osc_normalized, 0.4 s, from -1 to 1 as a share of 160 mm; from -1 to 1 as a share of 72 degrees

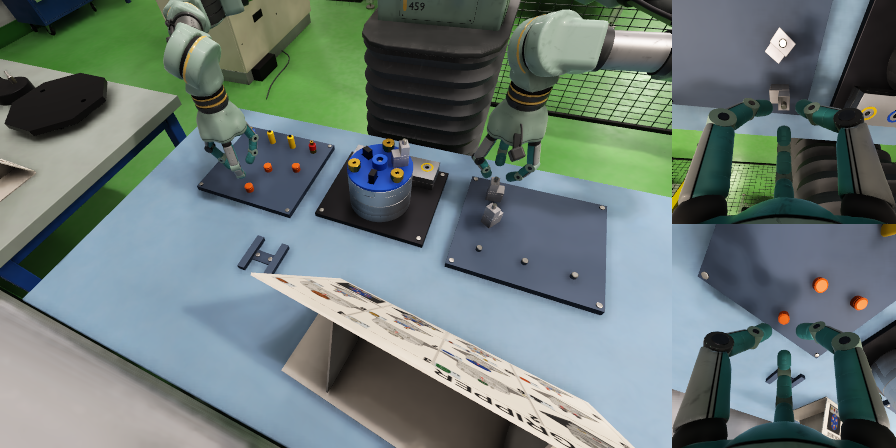R 530 -298 83, 0 0 -100, -16 99 0, 33, tips 0 -24 147, 21 12 147, -21 13 147. L 375 213 82, 0 0 -100, 58 -81 0, 31, tips 0 24 147, 20 -12 146, -20 -12 146. Base. Camera 937 171 590, -52 -32 -79, -41 91 -10

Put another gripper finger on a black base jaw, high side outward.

[0.000, 0.000, 0.000, 0.000, 0.000, 0.000, 0.54, 0.000, 0.000, 0.000, 0.000, 0.000, 0.000, 0.000, 0.000, 0.000, -0.003, 0.006, -0.054, 0.000, 0.001, -0.007, 0.56, 0.000, 0.000, 0.000, 0.000, 0.000, 0.000, 0.000, 0.000, 0.000, 0.000, 0.000, 0.000]
